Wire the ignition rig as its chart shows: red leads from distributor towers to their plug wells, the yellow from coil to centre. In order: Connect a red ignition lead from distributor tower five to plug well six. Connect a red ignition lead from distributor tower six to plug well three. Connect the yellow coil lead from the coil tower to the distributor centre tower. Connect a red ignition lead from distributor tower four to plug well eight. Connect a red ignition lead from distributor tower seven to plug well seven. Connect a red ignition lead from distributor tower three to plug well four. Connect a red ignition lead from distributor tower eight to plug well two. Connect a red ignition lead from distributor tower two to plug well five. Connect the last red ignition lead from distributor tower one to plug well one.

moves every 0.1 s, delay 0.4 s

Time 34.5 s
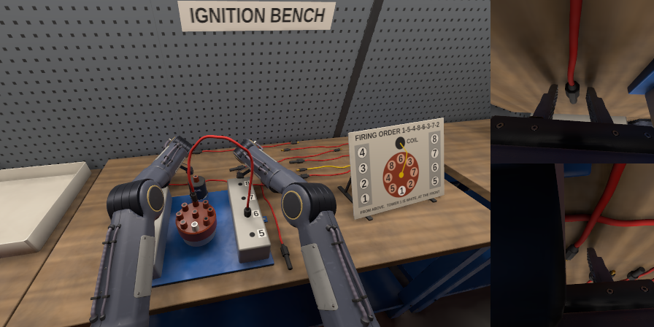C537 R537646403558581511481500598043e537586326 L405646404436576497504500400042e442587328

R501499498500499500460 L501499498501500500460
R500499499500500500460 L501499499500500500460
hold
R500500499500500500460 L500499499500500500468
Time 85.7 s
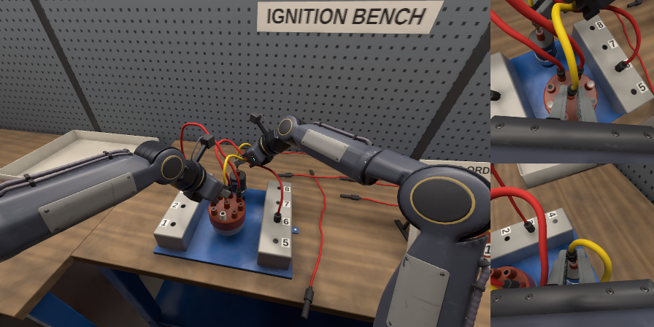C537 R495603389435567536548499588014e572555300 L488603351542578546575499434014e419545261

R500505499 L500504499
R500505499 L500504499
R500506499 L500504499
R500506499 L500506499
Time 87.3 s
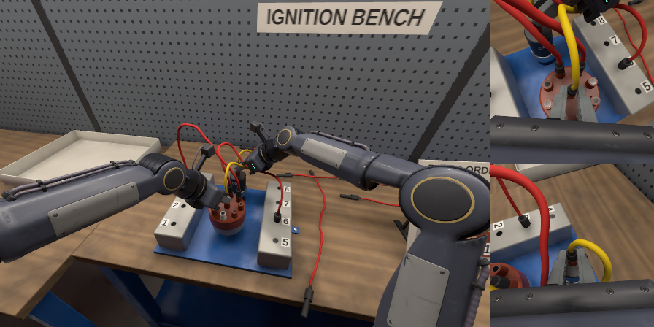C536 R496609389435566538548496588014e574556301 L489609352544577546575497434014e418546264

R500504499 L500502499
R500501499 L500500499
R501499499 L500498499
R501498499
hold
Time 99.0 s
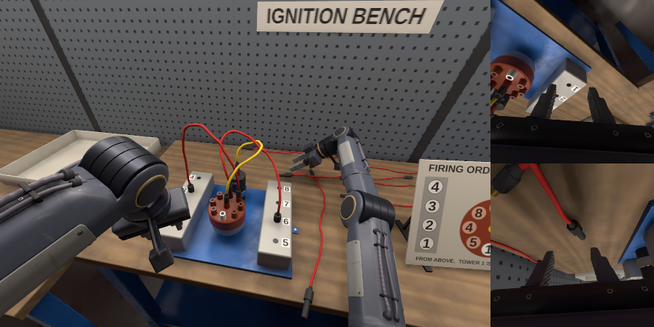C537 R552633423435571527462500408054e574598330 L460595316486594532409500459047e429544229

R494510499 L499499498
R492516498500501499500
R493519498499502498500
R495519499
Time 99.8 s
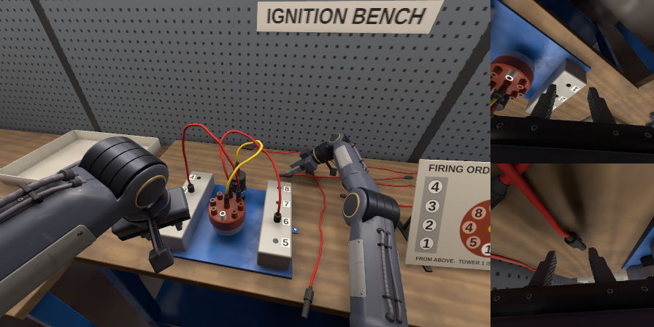C537 R549640423437572528460500408048e574594329 L460595315485594532409500459047e429544229

hold
R500500499500500500460
R500500499500500500460
R500499499500500500460
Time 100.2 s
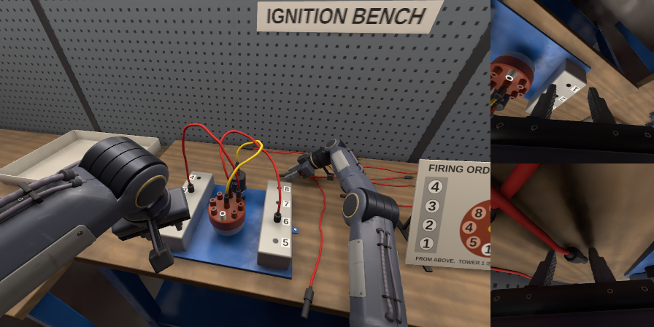C537 R548646423437573528459500409048e574595329 L460595315485594532409500459047e429544229

hold
R499499498501500500460
R499499498501500500470
R500499499
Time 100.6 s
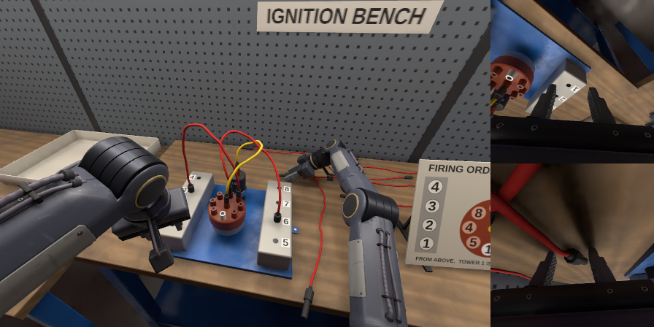C537 R548647423437573528459500409048e574595329 L460595315486594532409500459047e429544229

hold
hold
hold
R499492499 L500500499
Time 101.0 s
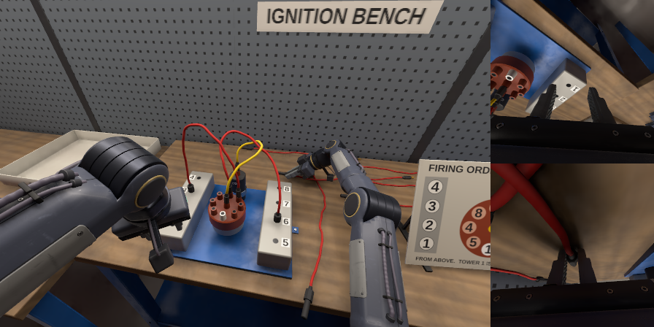C537 R548646423437572528459500409014e575594329 L460595315486594532409500459047e429544229

R499483498 L502500500
R500469497503499502500 L508501501502502500500
R500458494506498504500 L515503503505503501500
R501450488509496505500 L522505504507504502500
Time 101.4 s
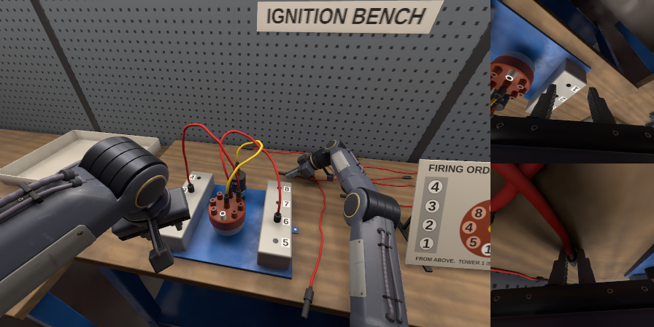C537 R548646423437572528459500409013e575595329 L460595315486594532409500459047e429544229

R501448483511495505500 L526506505508504502500
R501447479511494505500 L526506504508504501500
R501447475510494504500 L524505502507503501494
R501448471509494502500 L521504501506503501500
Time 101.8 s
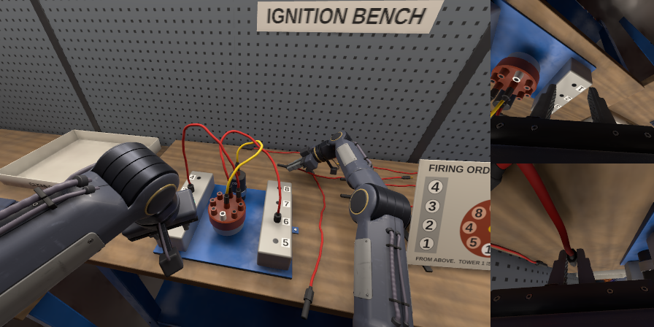C537 R548630420433567532462505408013e577585324 L466596317485591538407501462047e428544232

R501452470508494501500 L518502501506502501500
R500451467508494501500 L517502501506502501500
R500453465507494501500 L516503500505502500500
R499456464507494500500 L514503500504502501500
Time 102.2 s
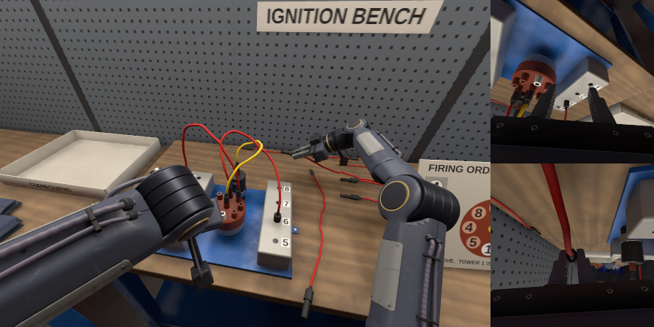C537 R549611413427559535468516407013e581574316 L475598319485587547406502466047e426543237

R499457462507493499500 L513502500504501501500
R498459460507493499500 L513501500504501501500
R498461459507493498500 L512501500504501500500e497502533
R498461456507493498500 L513501500504501500500e498503535
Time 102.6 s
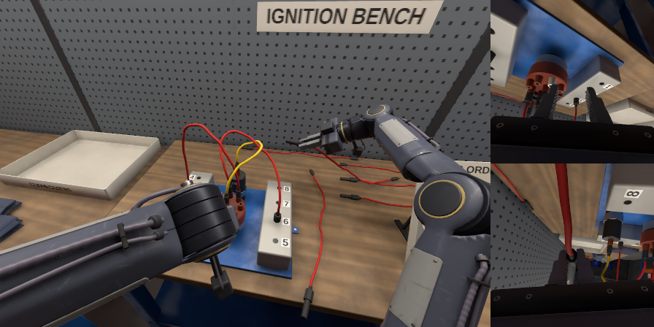C537 R549592399424554536475526407013e584561302 L482600319486583554405503469041e425542245

R497464455506493498500 L511501500504501500500
R497466453506493497500 L512500500504501501500
R497467452507492497500 L511500500504500501500
R496470451507492496500 L511501501503500501500
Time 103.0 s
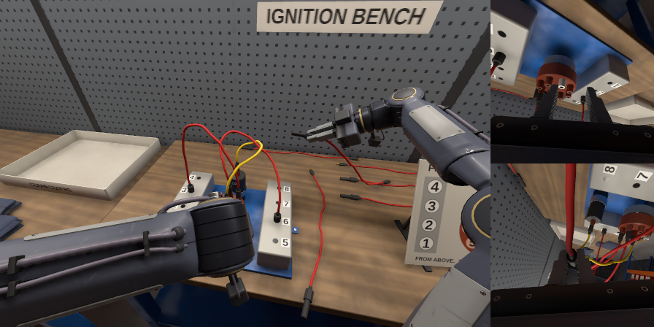C537 R549575383422552534485537408013e585552287 L488601320486580558404504471041e423543258

R496473451507492496500 L510501501503501500500
R495475448507491495500 L510500500503501500500
R495477446508490494500 L510500499504500500500
R495482445508490493500 L511501500504500501500
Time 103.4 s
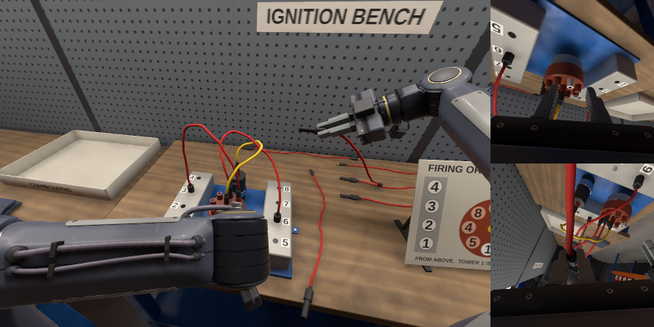C537 R548561363420552531495546411013e585546271 L493601320485576563404504472041e425544270

R496487446508489493500 L511502499503500501500
R496493447508488492500 L511502499502500500500
R497498448508488492500 L511502499503499500500
R498502459506490493500 L509501499
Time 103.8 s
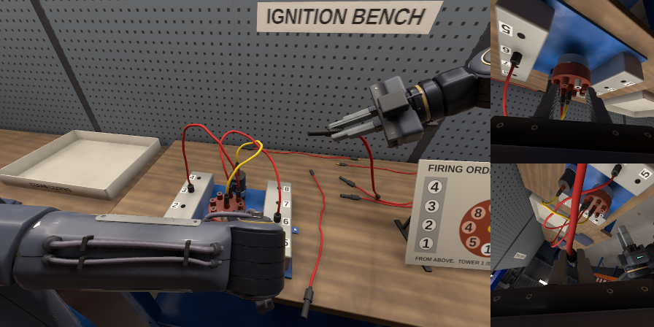C537 R547551342421554527510556418013e583543254 L497601321485573566404505472041e428545277

R499503473504493495500 L506501499502500500500
R499503487502496497500 L502500500
R499501495
hold
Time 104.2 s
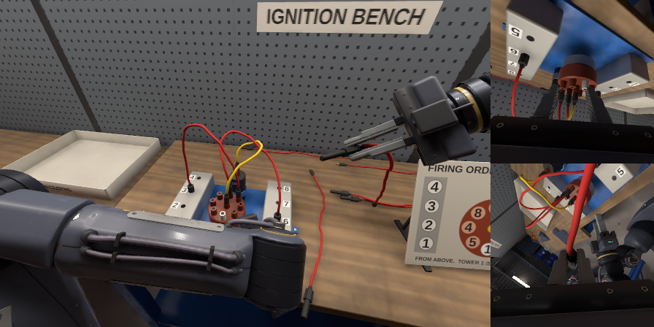C537 R545550319423561521531563429013e579543236 L503602321484570569404505472041e436546285

hold
hold
hold
hold
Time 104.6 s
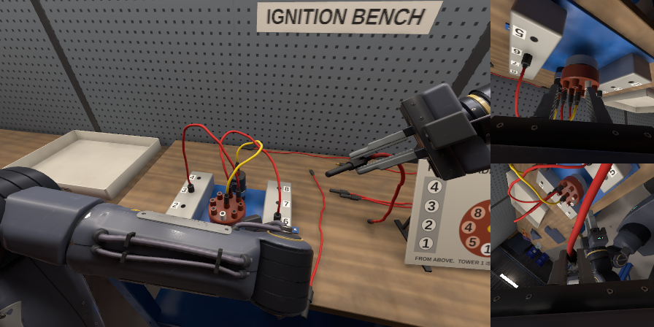C537 R545550316424562519535564431013e579544233 L503602321484570570404506472041e436546285

hold
B500499499
B499492489
B497480472
